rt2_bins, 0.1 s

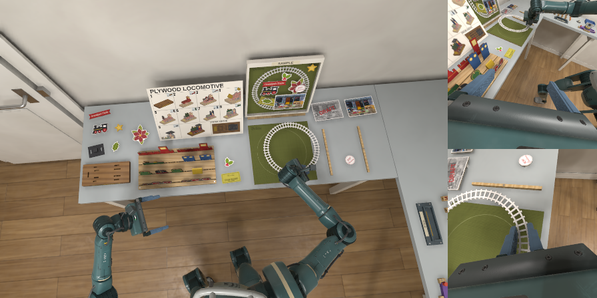R 400 -572 62, 1 -63 -78, -100 -2 0, 22. L 468 79 255, -7 -83 -55, -100 9 -1, 110. Base. Camera 274 -108 1398, 27 -12 -96, -42 -91 -1

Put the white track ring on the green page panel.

0 131 134 124 128 128 128 218 128 128 128 128 128 128 0 128 128 128
